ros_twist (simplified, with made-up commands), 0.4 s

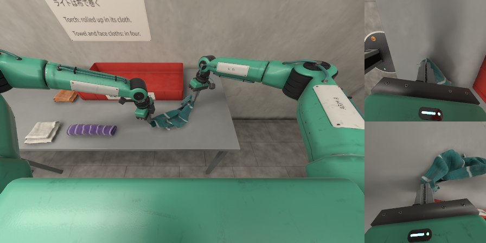R 662 -72 104, -14 24 -96, -55 79 28, 3. L 515 180 89, 0 0 -100, 98 -21 0, 2. Base. Head 0 55. Camera 129 0 627, 57 0 -82, 0 -100 0

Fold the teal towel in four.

right_twist: {linear: {x: 0.000, y: 0.001, z: 0.000}, angular: {x: 0.00, y: 0.00, z: 0.00}}
right_gripper: {position: 0.004}
left_twist: {linear: {x: -0.023, y: 0.121, z: -0.019}, angular: {x: 0.01, y: -0.01, z: 0.08}}
left_gripper: {position: 0.003}
cmd_vel: {linear: {x: 0.000, y: 0.000}, angular: {z: 0.000}}
head: {pan: 0.00, tilt: 0.00}
